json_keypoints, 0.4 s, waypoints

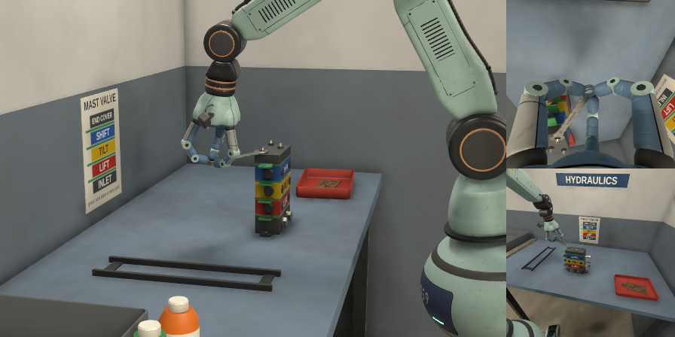R 442 -188 176, 11 -14 -98, 60 -78 17, 13, tips 0 -17 131, 14 6 130, -8 9 131. Base. Camera 606 1311 505, -16 -96 -22, -99 16 0
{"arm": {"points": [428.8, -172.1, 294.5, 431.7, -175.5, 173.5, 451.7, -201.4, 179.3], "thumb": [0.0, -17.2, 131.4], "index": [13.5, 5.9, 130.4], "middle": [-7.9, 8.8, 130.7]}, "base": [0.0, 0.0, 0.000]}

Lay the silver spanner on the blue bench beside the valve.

{"arm": {"points": [463.1, -227.6, 294.0, 466.0, -238.0, 174.1, 471.1, -257.3, 177.6], "thumb": [-1.0, -5.5, 125.2], "index": [-0.4, -2.1, 121.4], "middle": [7.0, -0.7, 112.6]}}
